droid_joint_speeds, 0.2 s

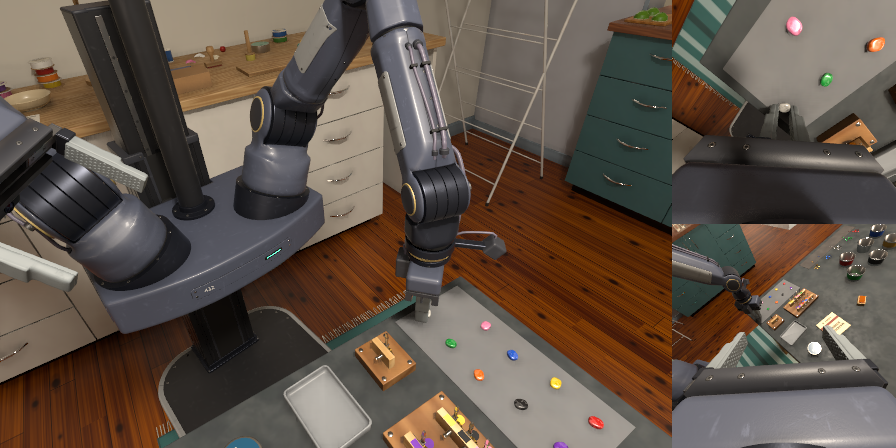R joints -7 -23 -14 122 28 49 118, 355 -187 326, 58 59 -56, 63 -76 -15, 110. L joints -12 43 -7 101 -24 42 57, 462 163 15, 0 0 -100, 52 -85 0, 15. Torso joints 463. Camera 717 -208 527, -62 50 -60, 66 75 -6

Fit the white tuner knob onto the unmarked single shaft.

[0.00, 0.00, 0.00, 0.00, 0.00, 0.00, 0.00, 0.00, -0.03, -0.21, 0.05, 0.05, -0.02, 0.09, -0.11, 1.00, 0.000]
